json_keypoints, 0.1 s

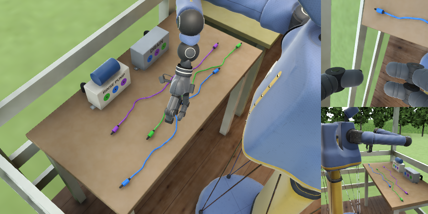R 436 165 321, -3 58 -82, -8 -81 -57, 29, tips 0 -27 158, 15 25 160, -15 25 160. Base. Camera 240 773 1274, 22 -55 -81, -93 -37 0
{"arm": {"points": [439.4, 95.2, 418.5, 437.8, 184.7, 334.9, 433.6, 144.5, 306.5], "thumb": [0.0, -26.9, 158.3], "index": [15.2, 25.0, 160.0], "middle": [-15.2, 25.0, 160.0]}, "base": [0.0, 0.0, 0.000]}

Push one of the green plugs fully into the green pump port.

{"arm": {"points": [444.8, 89.3, 401.8, 449.7, 173.6, 313.2, 438.4, 133.9, 287.9], "thumb": [0.0, -26.1, 158.3], "index": [15.2, 25.1, 160.3], "middle": [-15.2, 25.0, 160.3]}}
